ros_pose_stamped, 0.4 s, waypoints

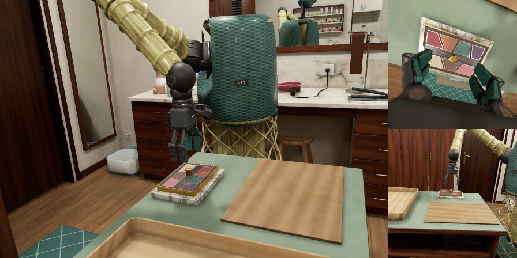R 652 -207 110, 1 0 -100, 93 -36 1, 91. Base. Camera 1571 -104 464, -95 -8 -29, -6 100 -7
pose: {position: {x: 0.6524, y: -0.2068, z: 0.1101}, orientation: {x: 0.826, y: 0.564, z: 0.004, w: 0.002}}
gripper: {position: 0.0908}
base: {forward: 0.0000, left: 0.0000, turn_left: 0.000}

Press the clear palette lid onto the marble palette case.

pose: {position: {x: 0.6259, y: -0.2070, z: 0.1614}, orientation: {x: 0.826, y: 0.564, z: 0.000, w: 0.000}}
gripper: {position: 0.1120}
